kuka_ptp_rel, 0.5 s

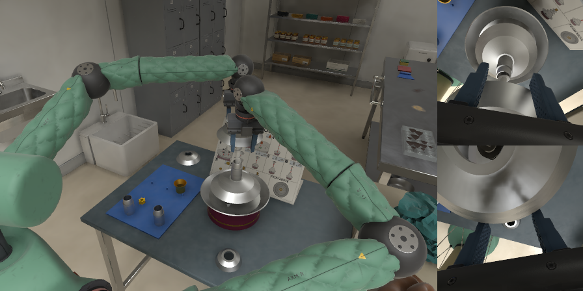R joints 108 49 -80 110 -74 103 -146, 693 -210 377, 9 5 -99, 50 -87 0, 54. L joints 118 9 -103 69 124 -93 -92, 841 -123 377, -8 -4 -100, 50 -87 -1, 55. Torso joints 478. Base. Camera -51 -490 885, 76 38 -54, 46 -89 3

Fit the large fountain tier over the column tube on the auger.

R: PTP_REL {A1 -1.23, A2 0.20, A3 -0.30, A4 0.87, A5 -1.04, A6 -0.97, A7 0.31}
R: GRIP(54.0)
L: PTP_REL {A1 -1.06, A2 0.52, A3 -0.03, A4 1.13, A5 -0.95, A6 0.94, A7 0.40}
L: GRIP(54.4)
